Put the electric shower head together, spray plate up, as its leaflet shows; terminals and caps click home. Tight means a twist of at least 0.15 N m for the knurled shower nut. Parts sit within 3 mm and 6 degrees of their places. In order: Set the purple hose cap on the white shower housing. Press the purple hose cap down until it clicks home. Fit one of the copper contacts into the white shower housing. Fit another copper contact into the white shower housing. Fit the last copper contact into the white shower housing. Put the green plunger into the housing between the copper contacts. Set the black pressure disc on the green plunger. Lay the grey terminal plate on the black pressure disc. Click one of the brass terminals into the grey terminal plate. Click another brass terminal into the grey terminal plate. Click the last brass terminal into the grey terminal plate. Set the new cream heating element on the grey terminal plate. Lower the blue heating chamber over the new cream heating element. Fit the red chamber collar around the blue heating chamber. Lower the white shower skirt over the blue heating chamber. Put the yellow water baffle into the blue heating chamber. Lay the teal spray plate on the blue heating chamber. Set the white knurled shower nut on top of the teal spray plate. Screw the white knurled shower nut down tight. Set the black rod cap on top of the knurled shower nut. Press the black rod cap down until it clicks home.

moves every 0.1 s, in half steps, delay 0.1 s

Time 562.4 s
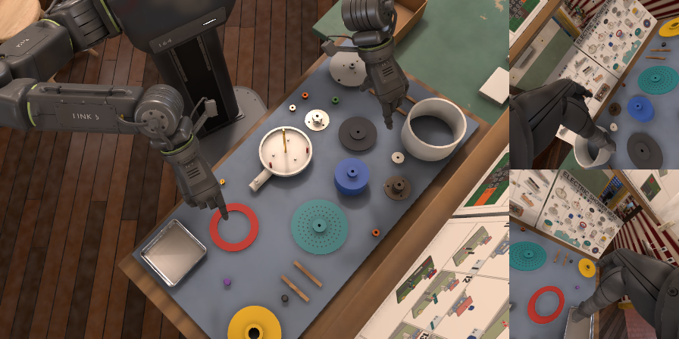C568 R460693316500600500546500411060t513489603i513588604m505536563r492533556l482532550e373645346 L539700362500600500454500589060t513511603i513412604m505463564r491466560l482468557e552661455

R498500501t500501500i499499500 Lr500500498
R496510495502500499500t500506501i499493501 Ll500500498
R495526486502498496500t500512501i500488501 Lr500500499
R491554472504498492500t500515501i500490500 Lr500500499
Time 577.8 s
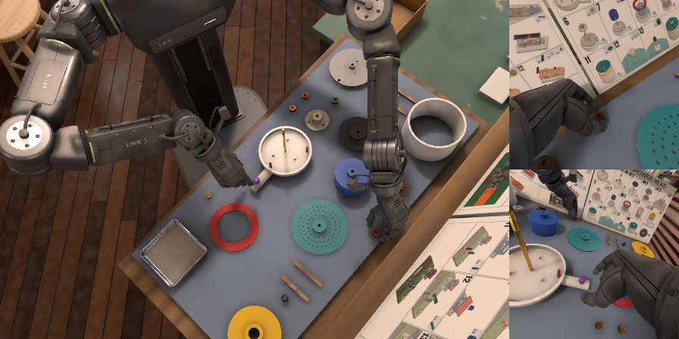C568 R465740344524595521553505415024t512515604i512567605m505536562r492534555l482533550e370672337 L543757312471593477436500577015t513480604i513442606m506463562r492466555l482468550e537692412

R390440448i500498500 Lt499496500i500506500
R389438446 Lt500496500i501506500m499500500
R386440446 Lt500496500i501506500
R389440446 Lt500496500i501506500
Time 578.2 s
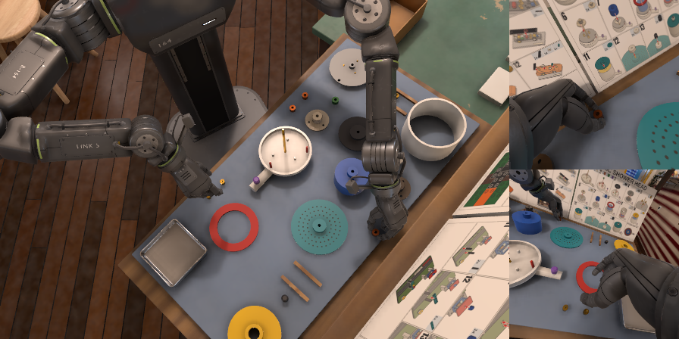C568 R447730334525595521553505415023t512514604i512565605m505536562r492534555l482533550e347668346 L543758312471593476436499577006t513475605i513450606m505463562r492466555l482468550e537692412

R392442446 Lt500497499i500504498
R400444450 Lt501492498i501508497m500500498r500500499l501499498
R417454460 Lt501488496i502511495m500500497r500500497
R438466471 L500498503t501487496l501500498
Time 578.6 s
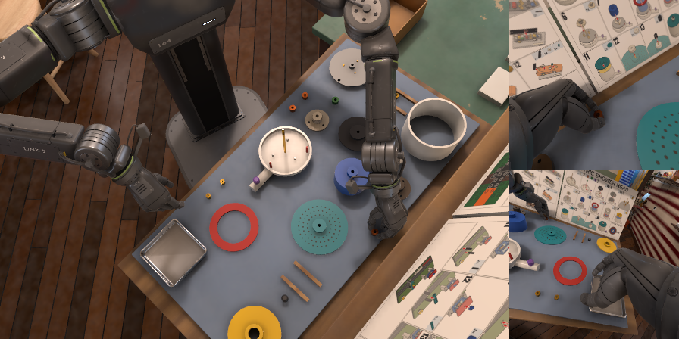C568 R431722325525595521553505415023t512514604i512565605m505536562r492534555l482533550e334671355 L543758312471593476436499577005t513475605i513452605m505463562r492466555l482467550e537692412

R465482484 L500482503t501487496i502512496m500500497r500500498l500500498
R485490494 L500462503r500500498l500500498
L500436503m500500497r500500498l500500498
L499418506r500500498l500500498
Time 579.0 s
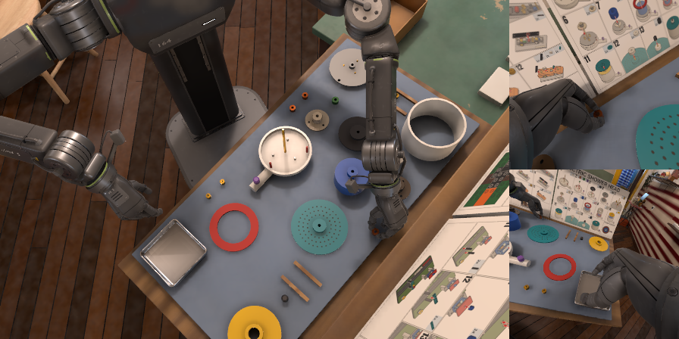C568 R423717321525595521553505416023t512514604i512565605m505536562r492534555l482533550e329674359 L543755312471593476436500577004t512474604i514451606m505463558r492466552l482467547e538691412

L501420504e510458510
Re503492498 L498436504m500500498r500500498l500499498e506466505
L500462503500502500500e501480502
hold
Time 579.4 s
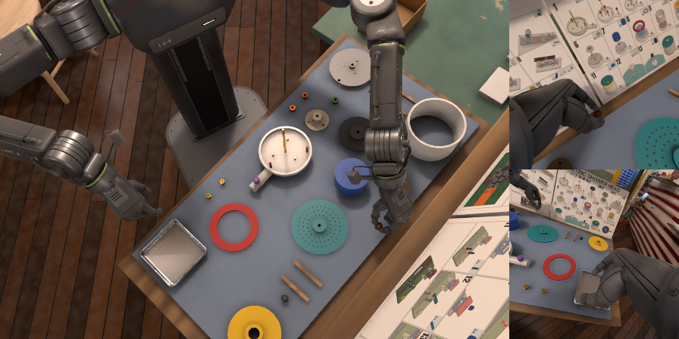C568 R422717321524595521553505415023t512514604i512565605m505536562r492534555l482533550e329674359 L543742312471593476436500577004t512474604i514452606m505463556r492467550l482466545e540684414

Lt503488496m500500498r500499499l500499499
L500498503
hold
hold
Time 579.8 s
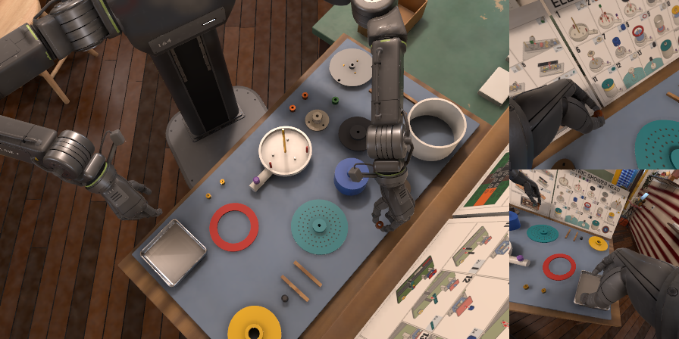C568 R423717321524595521553505415023t512514604i512565605m505536562r492534555l482533550e329673359 L543740312471593476436500577004t513474604i514451606m505463554r492466548l482465543e540683415

Lt501488497i502513495m500499499r500499499
hold
hold
R501498504
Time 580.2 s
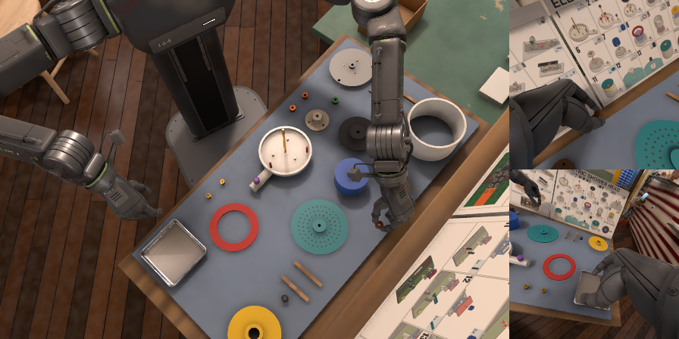C568 R423717321524595521553505415023t512514604i512565605m505536562r492534555l482533550e329673359 L543740312471593476436500577005t513474604i514452606m505462553r492465548l482465543e540683415

hold
hold
hold
B499501500
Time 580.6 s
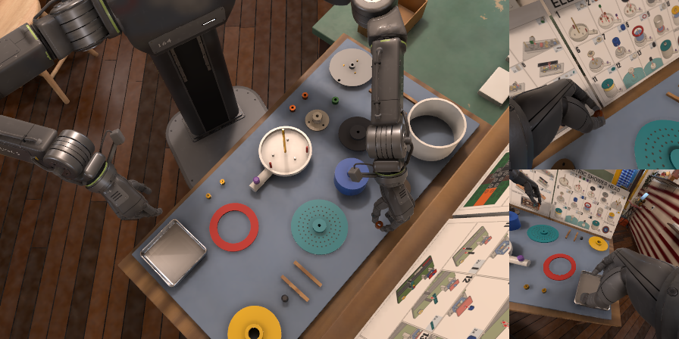C568 R423717321524595521553505415023t512514604i512565605m505536562r492534555l482533550e329673359 L543740312471593476436500577005t513474604i514452606m505462553r492465547l482465543e540683414

B494506500
B484514500
R503496508 B473524499
B463533499
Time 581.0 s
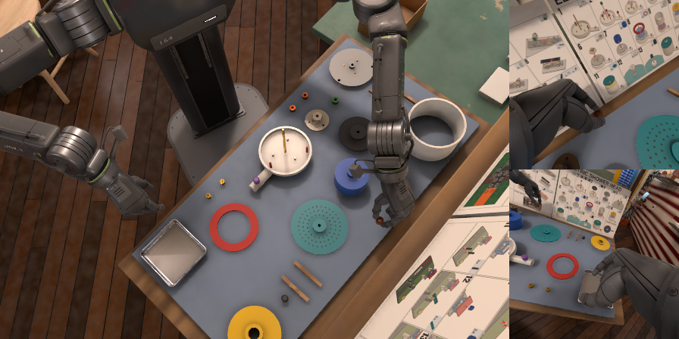C568 R424718328524594522553506415023t512514604i512565605m505536562r492534555l482533550e331673368 L544741318471593477436499577005t513474604i514452606m505462553r492465547l482465543e543682423

B458538500
B457539500
B459537500
L496504495500500500500 B465532499
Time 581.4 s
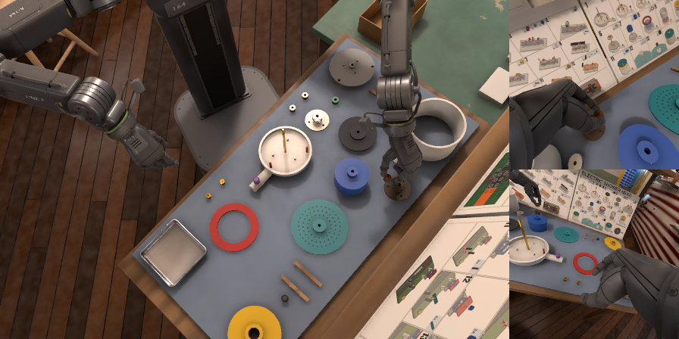C568 R430717351524595521553505415023t512514604i512565605m505536562r492534555l482533550e335673385 L550740341471593476436500577005t513474604i514452606m505462553r492465547l482465543e547683441

B474523500
B485513500
hold
hold
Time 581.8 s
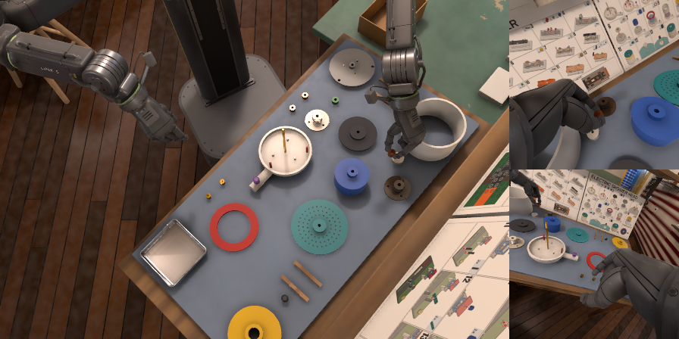C568 R434717363524595521553505415023t512514604i512565605m505536562r492534555l482533550e340673401 L554740354471593476436500577005t513474604i514452606m505462553r492465547l482465543e551683456

hold
hold
hold
hold
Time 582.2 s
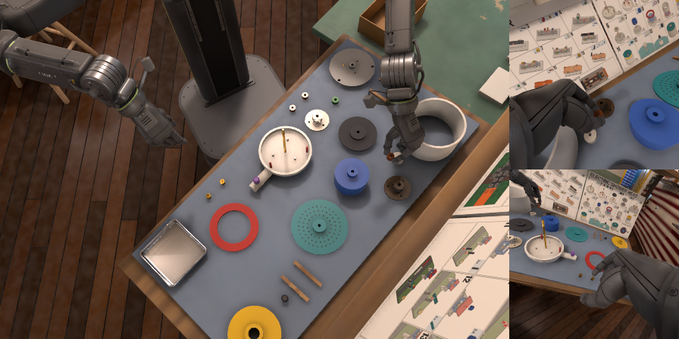C568 R433717362524595521553505415023t512514604i512565605m505536562r492534555l482533550e339673401 L553740352471593476436500577005t513474604i514452606m505462553r492465547l482465543e551683456

hold
hold
hold
hold
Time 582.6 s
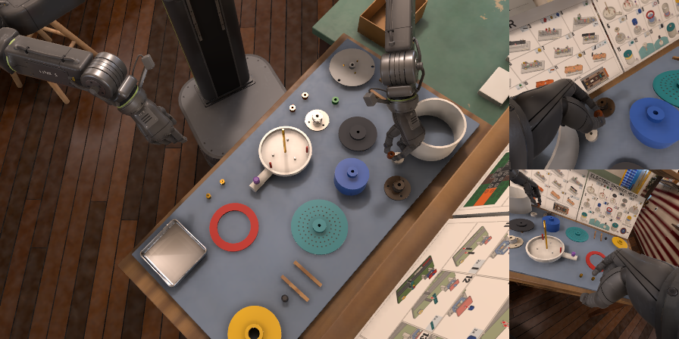C568 R433717362524595521553505415023t512514604i512565605m505536562r492534555l482533550e339673401 L553741353471593476436500577005t513474604i514452606m505462553r492465547l482465543e551683456

hold
R514504512498498501500 L485498506500504500500
R533514520498494501500 L468500507500510500500
R561526537497490502500 L441502512500520500500
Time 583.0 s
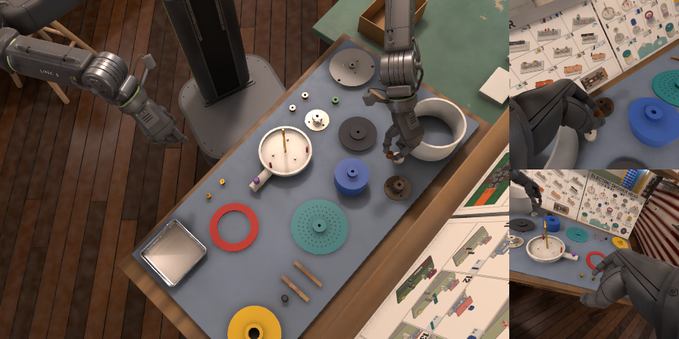C568 R434718363524595521554505416023t512514604i512565605m505536562r492534555l482533550e340673400 L552740353471593477437500578005t513474604i514452606m505462553r492465547l482465543e551683456

R582536549496488501500 L421502515500528500500
R597544559494486502500 L400504520500536500500
R607546565494484502500e598472434 L388504522500540500500e496496495
R611548567494482502500e612478433 L380504523502542499500
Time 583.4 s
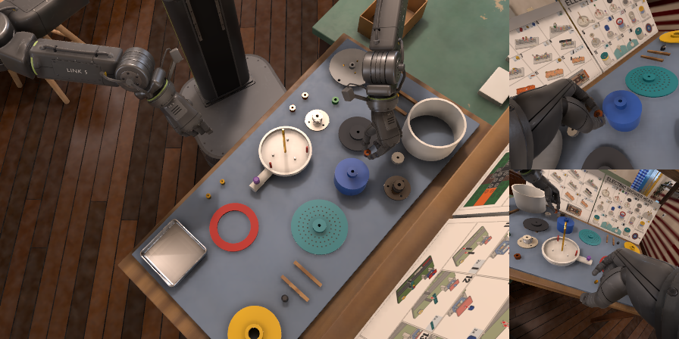C568 R451725372520596520560504420023t512514604i512565605m505536562r492534555l482533550e353668390 L535741355467593483454500589005t513474604i514452606m505462553r492465547l482465543e552683457

R611550567494482502500e627488436 L378502522502542499500
R611550567494482502500 L384504520502538499500
R611550567494482502500 L395504517500534500500
R611550567494482502500 L411506512500524500500
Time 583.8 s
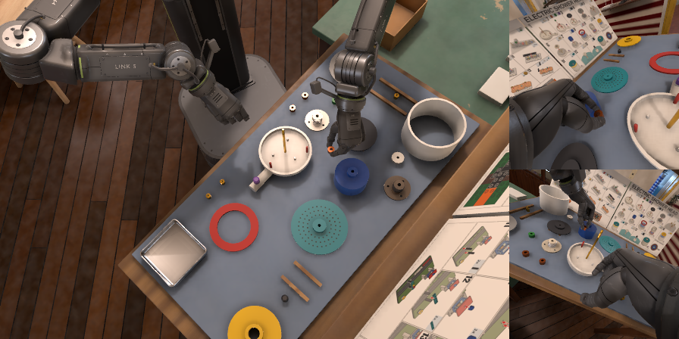C568 R467733382517597519568503427023t512514604i512565605m505536562r492534555l482533550e369666382 L517742358465593491474500596005t513474604i514452606m505462553r492465547l482465543e550682455

R611550567494484502500e641528471 L425508507500516500500
R612548566493484500500e640530482 L431512502
R611548564493484500500e642534496 L435518497
R607548562494484502500e631538504 L448524497
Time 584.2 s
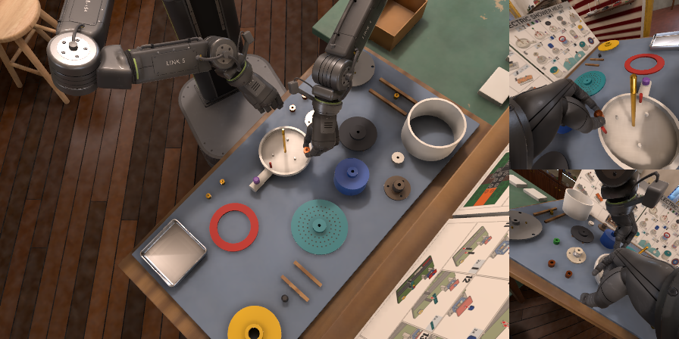C568 R489743395513598517576501435023t512514604i512565605m505536562r492534555l482533550e400672377 L502745358465593494483500599005t513474604i514452606m505462553r492465547l482465543e546683449

R599544558494484502500e620538512 L466526498
R579536548494486502500e595530516 L483520500498502501500
R558526537e569522515
R533514520497496500500
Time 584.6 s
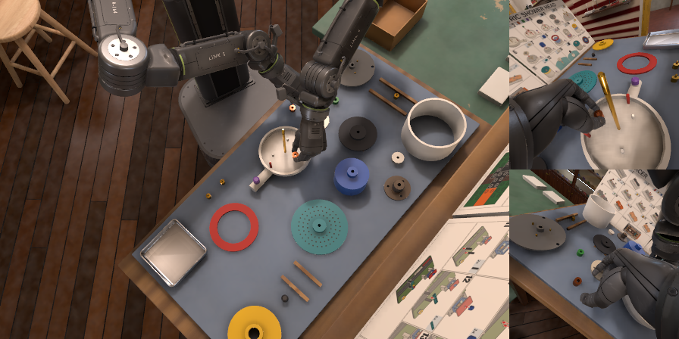C568 R502750403510598515581501441023t512514604i512565605m505536562r492534555l482533550e415676379 L498748358464593494483500599005t513474604i514452606m505462553r492465547l482465543e544685447

R514504509499498498500 L498498501500500500500
hold
hold
hold
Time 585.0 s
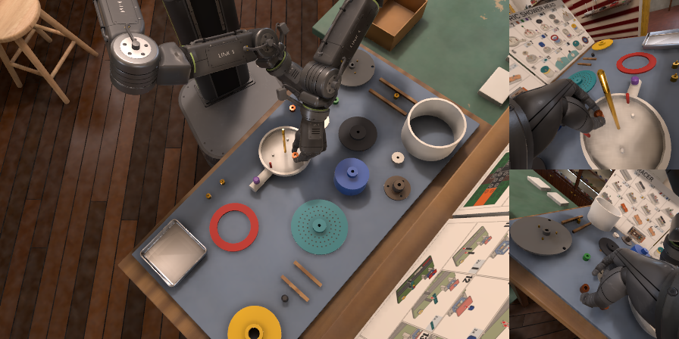C568 R505751405510598514582500442023t512514604i512565605m505536562r492534555l482533550e420678380 L498748357464593494484500599005t513474604i514452606m505462553r492465547l482465543e544685447

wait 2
R496498501
hold
R497500500
hold
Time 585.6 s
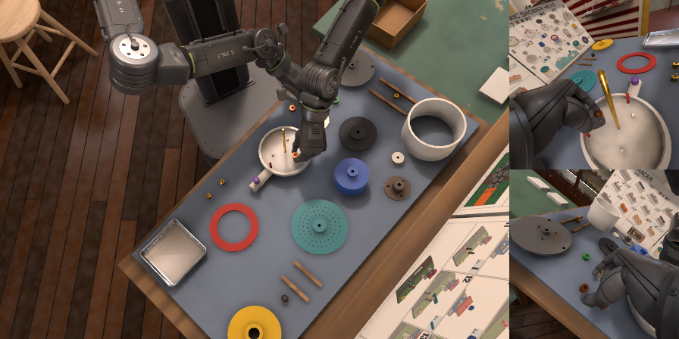C568 R505751405510598514582500442023t512514604i512565605m505536562r492534555l482533550e420678380 L498748357464593494484500599005t513474604i514452606m505462553r492465547l482465543e544685447

hold
R498498501
hold
L497500502502500499500
L497506502
L497510502503500498500
L497514502
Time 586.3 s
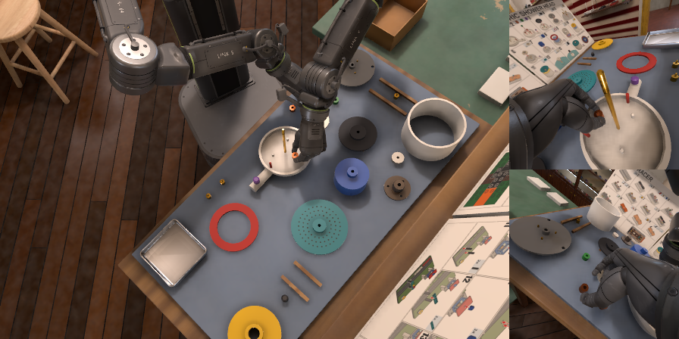C568 R505751405510598514582500442023t512514604i512565605m505536562r492534555l482533550e419678380 L498749357465593495484499599005t513474604i514452606m505462553r492465547l482465543e544686447

L497514502
L497514502
L500510503
L500506503
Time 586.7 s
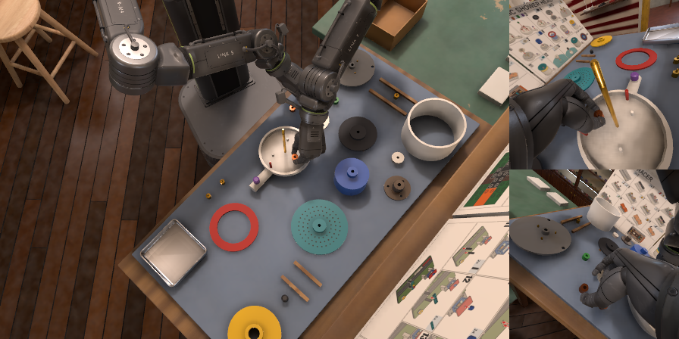C568 R505751405510598514582500442023t512514604i512565605m505536562r492534555l482533550e419678380 L498751358465594496484498599005t513474604i514452606m505462553r492465547l482465543e543687446

hold
hold
R498512501t500502500i500498500 Lt500491497i501509497r500499499
R498526501t500505500i500495500 L498498501500498500500t500497499i500503499r500499500
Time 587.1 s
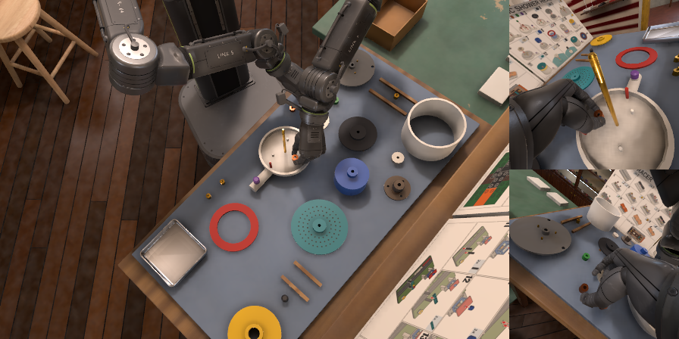C568 R505751405510598514582500442023t512514604i512565605m505536562r492534555l482533550e419678380 L498752358465594496484498599005t513474605i514452606m505462553r492465547l482465543e543687446

R498536501 Lt500501500i500499500r500501500
R498536501t500504500i500496500 L497498502499500498500t500501500i500499500r500501500
R497524502t500504500i500496500 Lt500502500i500498500
Ri500496500 L498496504t500502500i500498500
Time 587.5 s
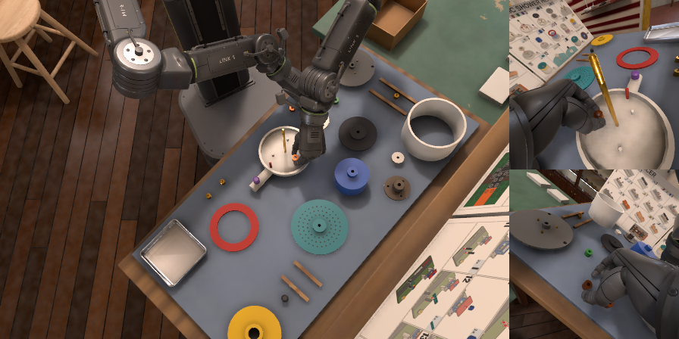C568 R505756405510598514582500442016t513519604i512560605m505536562r492534555l482533550e420682380 L498752357465594495483499599007t513476605i513450606m505462553r492465547l482465543e543687446

Rt500504500i500496500 L500482503t500505500i499493500m500500501r500500501l500500501
Rt500504500i500495500 L502464503t500510500i499488500m500500502r500501503l500500502
Rt500504500i500495500 L515436504t500509500i499488500m500500504r499499504l500502504e512464509
Rt500504500i500495500e502500499 L530414503t500505500m500501507r500501505l500501502e516452515
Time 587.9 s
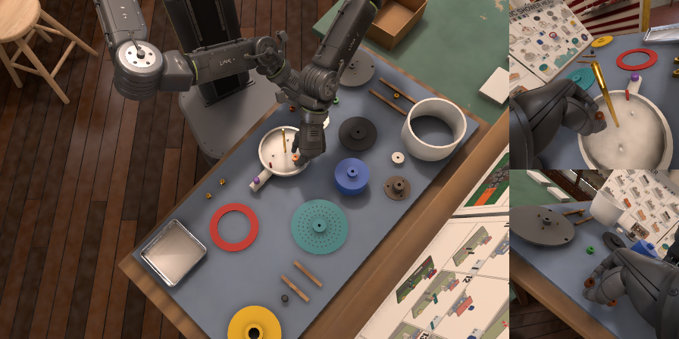C568 R505758405510598514582500442010t513523604i513555605m505536562r492534555l482533550e420683380 L498750358466594495483499599016t513481605i513443606m505462553r492465548l482465544e543686447

Rt500504500i501495500 L544396502t500501500m500501506l501502503e522448526
R500500503t500504500i501495500 L552390503m500501505r500501504e521454524
Rt500503499i500496499 L555390503r500500502l501501502e519458526
R500496500t501507497i501493497m500500498r500500499l500500499 L552398503e515462524
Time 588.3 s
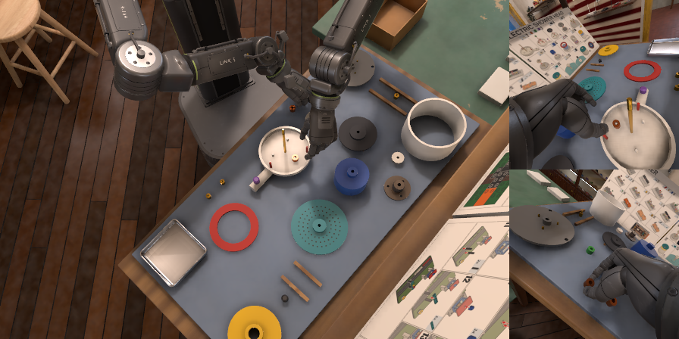C568 R505758405510598514582500442005t513526605i513551606m505536562r492534555l482533550e420683380 L505734358466594495483499599024t513486605i512435606m505463561r492466554l482467548e547677451

R497482500t501512496i502489496m500500497r500500497l500500498 L542418503r500500501l500500501
R495462494l501500498 L530440503
R485444476500502500500m500500497r500500498l501500498e476452495 L517466502
R475432456500504500500r500500498l501500498 Ll500500501
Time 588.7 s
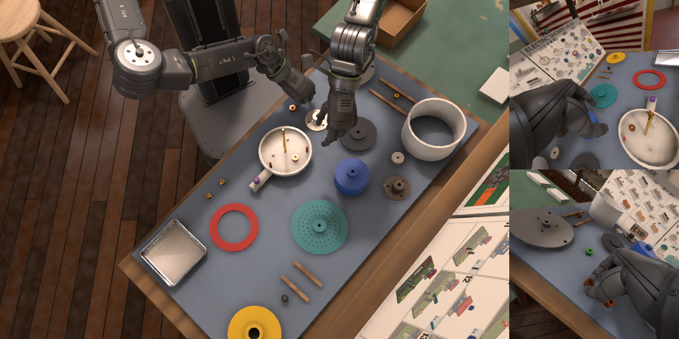C568 R505754404510598514582500442003t513527604i514550605m505536559r492534553l483533548e418679380 L514718358466594495483499599024t513486605i512435606m505464562r492466555l482468549e550671455

R463420435500506500500i502489496m500500497r500500498l500500498 L498494501
R457412420500508500500
R452408413500508500500i501489496m500500497r500500498l500500498
R450406410500508500500e426434505
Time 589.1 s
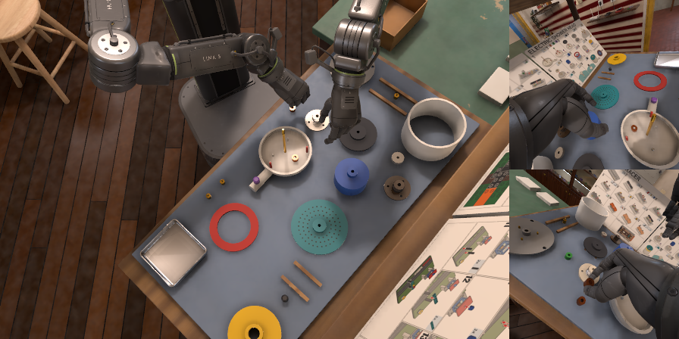C568 R499740392511598514579500439003t513527604i514550605m505536556r492534550l483533546e407668378 L514717358466594495483499599024t513486605i512435606m505464562r492466556l482468550e550671455

R450406410500508500500
R453406411500508500500m500501498r499501498l500501499
R454410412498508501500
R455416417498508501500
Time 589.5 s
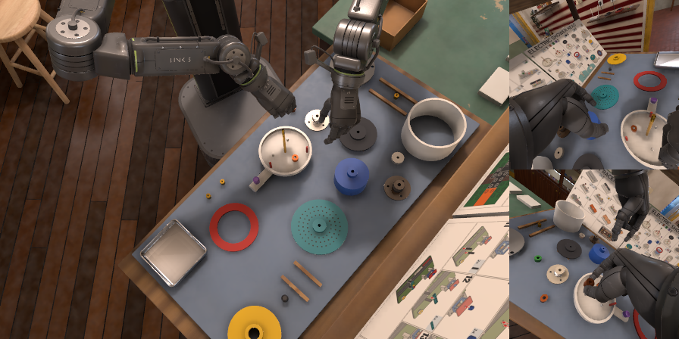C568 R491724376512598513576500435004t513527604i513550605m505537554r492534548l482534544e394659380 L514717358466594495483499599024t513486605i512435606m505464562r492466556l482468550e550671455

R460440427500506500500
R467470443500506500500r500501499l500501499
R477512460e488512497
R485550474e500522493
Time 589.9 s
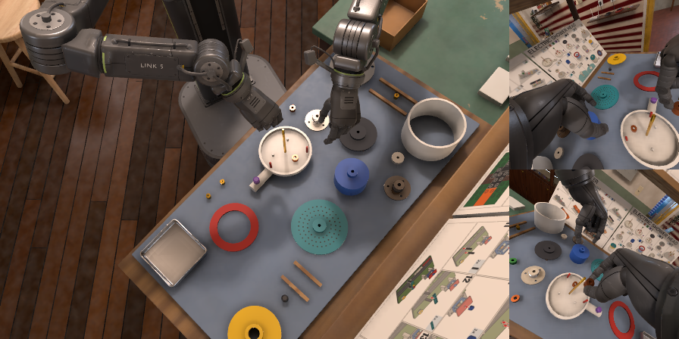C568 R485715365512598513574500433004t513527604i513550605m505538553r491535548l482534543e388658381 L514717358466594495483499599024t513486605i512435606m505464562r492466556l482468550e550671455

R492588486e510538487
R496616495e520556483
R498626501e524564482
R498624504e521566484
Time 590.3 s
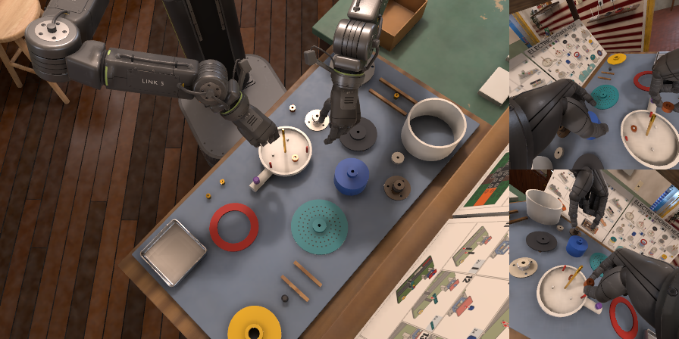C568 R483728361512598513573500432004t513527604i513550605m505538553r492535547l482535543e389663379 L514717358466594495483499599024t513486605i512435606m505464562r492466556l482468550e550671455

R498600504
R498574504
R500540503
R500518503
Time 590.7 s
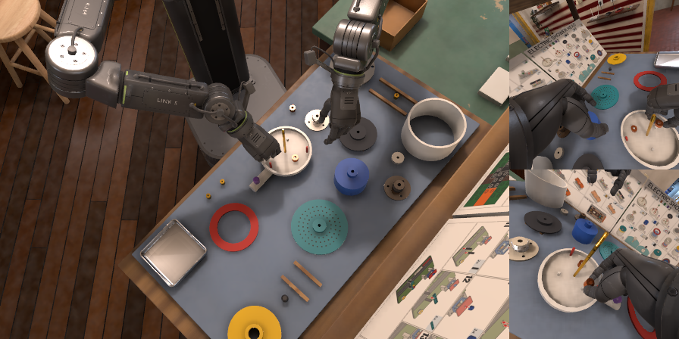C568 R483748361512598513573500432004t513527604i513550605m505538553r492535547l482535543e392674377 L514717358466594495483499599024t513486605i512435606m505464562r492466556l482468550e550671455

hold
hold
hold
R500502500
R500506500
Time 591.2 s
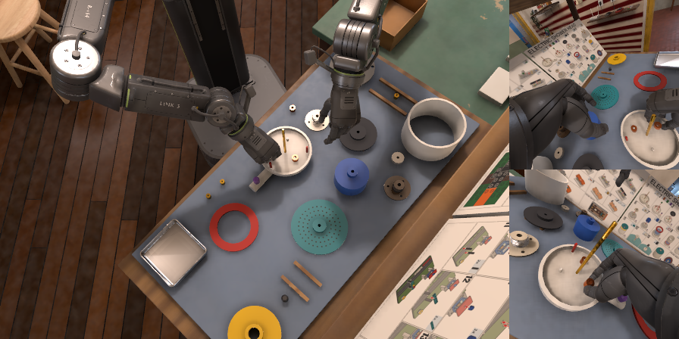C568 R484749361512598513573500432004t513527604i513550605m505538553r492535547l482535543e392675376 L514717358466594495483499599024t513486605i512435606m505464562r492466556l482468550e550671455

R500510500
R500512500
R501512502
R500512503
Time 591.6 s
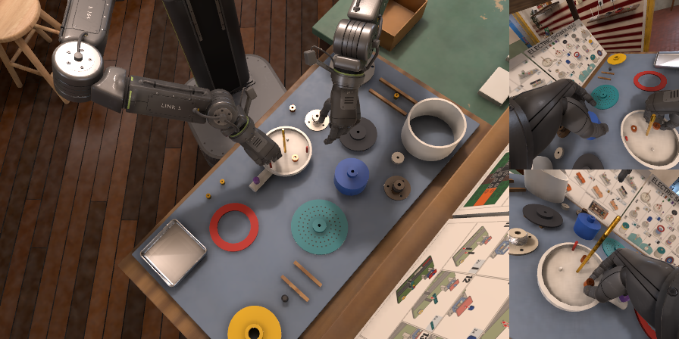C568 R484751360512598513573500432004t513527604i513550605m505538553r492535547l482535543e392676376 L514717358466594495483499599024t513486605i512435606m505464562r492466556l482468550e550671455

hold
hold
hold
Rt501508497i501492497r500501500 L494510515
Rt500503499i500497499 L488524531
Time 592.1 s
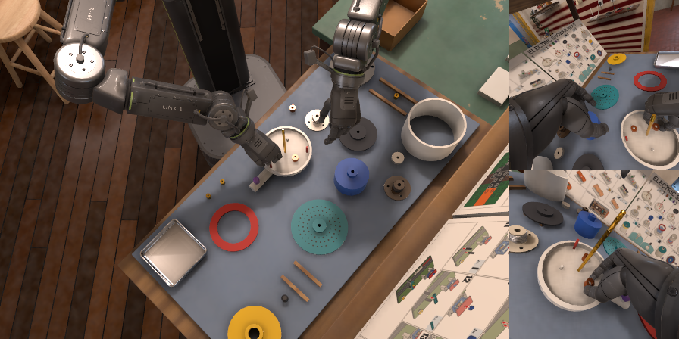C568 R484752360512598513573500432004t513527604i513550605m505538553r492535547l482535543e393677376 L514717358466594495483499599024t513486605i512435606m505464562r492466556l482468550e550671455

Rt500499500i500501500r500499500 L478546554500500503500
Rt500499500i500501500r500499500 L471562574e528512537
Rt500498500i500502500 L463574588500500503500
R500496503t500498500i500502500 L460580596
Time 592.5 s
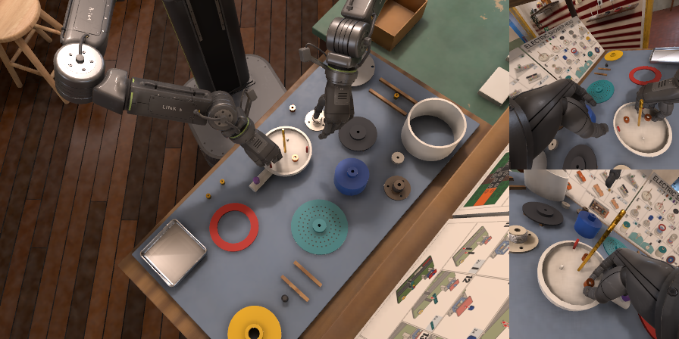C568 R484752360512598513573500432007t513525604i513552605m505538553r492535547l482535543e393677376 L510725367465594495483499599024t513486605i512435606m505464562r492466556l482468550e554673462

R498484501t500495500i500506500m500500501r500500501l500499501 L458584597500500503500
R498466501t500489500i500511500m500498503r500498502 L459586599
R492438503i500511500m500499506r500499505l500499504e489458506 L460582596500502503500
R488416507m500499506r500500504 L462576589500502503500
